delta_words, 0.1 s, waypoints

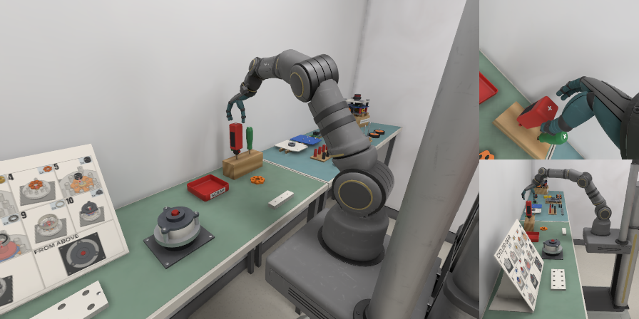R -16 208 902, 1 100 0, -74 1 67, 59, tips 12 4 105, 18 75 105, 4 76 105. Base. Camera 453, -1 39 92, 100 1 0

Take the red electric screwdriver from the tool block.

R left 2 down 2 away 1 tipaway 0 open 1t500500500i500500500m500500500 B500500500
